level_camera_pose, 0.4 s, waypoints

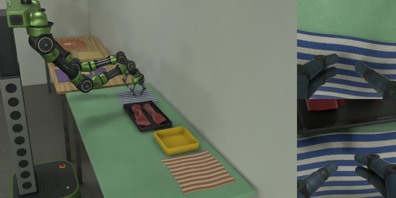R -49 947 2088, 0 100 0, -94 0 -34, 26, tips 0 -22 146, 12 21 146, -12 21 146. L -116 951 2274, -1 100 -1, 93 1 36, 26, tips 0 22 145, 12 -21 147, -12 -21 147. Base. Camera 1014, 1 43 90, 100 -3 0
R488737772500600500406500466026t500500500i500500500m500500500 L471738818499600499593501536026t500500500i500500500m500500500 B500500500

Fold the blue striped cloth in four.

R491749772500600500406500467026 L474749819500600499594500535026i500501500m500501500
